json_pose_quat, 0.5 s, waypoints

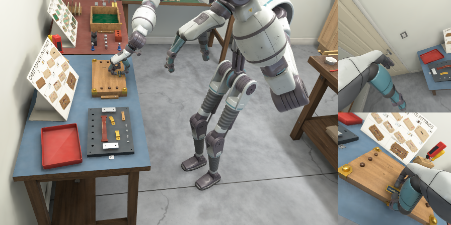R 539 -384 841, -1 2 -100, 95 -32 -2, 11, tips 24 35 134, 26 78 136, 9 56 79. L 646 427 1415, 0 0 -100, -100 0 0, 119, tips 21 14 152, 30 -130 154, 6 -130 154. Base. Camera 1180 1110 1906, -45 -63 -64, -86 51 10
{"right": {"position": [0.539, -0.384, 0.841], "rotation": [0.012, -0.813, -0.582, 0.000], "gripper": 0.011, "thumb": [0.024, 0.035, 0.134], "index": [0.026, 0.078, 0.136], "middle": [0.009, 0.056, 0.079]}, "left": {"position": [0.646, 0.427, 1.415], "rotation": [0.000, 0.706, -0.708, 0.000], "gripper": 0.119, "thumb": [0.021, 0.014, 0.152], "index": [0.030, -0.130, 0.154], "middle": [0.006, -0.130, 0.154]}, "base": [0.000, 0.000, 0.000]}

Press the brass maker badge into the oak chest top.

{"right": {"position": [0.539, -0.384, 0.836], "rotation": [0.012, -0.813, -0.583, 0.000], "gripper": 0.000, "thumb": [0.024, 0.039, 0.132], "index": [0.027, 0.074, 0.134]}, "left": {"position": [0.646, 0.427, 1.414]}}
